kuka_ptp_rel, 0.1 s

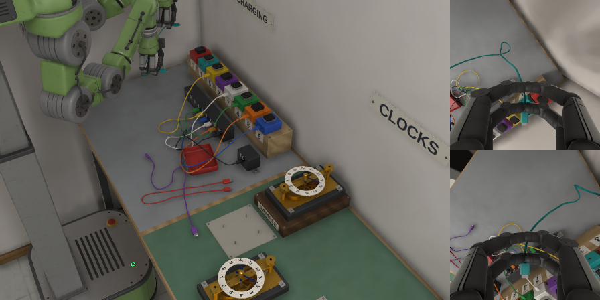R joints -39 -14 77 53 110 159 101, 400 64 1000, 0 0 -100, 67 75 0, 0, tips 18 -4 131, 18 4 131, -18 7 129, -18 -7 129. L joints 4 0 82 36 104 165 -31, 536 231 1062, 0 1 -100, 66 75 1, 0, tips 19 5 130, 18 -4 130, -18 -7 130, -18 7 130. Torso joints 766. Base. Camera -96 -1336 1966, 36 64 -68, 87 -49 -1

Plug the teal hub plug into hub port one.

R: PTP_REL {A1 0.06, A2 -0.45, A3 0.32, A4 0.23, A5 -0.04, A6 0.07, A7 -0.11}
L: PTP_REL {A1 -0.16, A2 -0.32, A3 0.44, A4 -0.03, A5 -0.18, A6 0.11, A7 0.02}
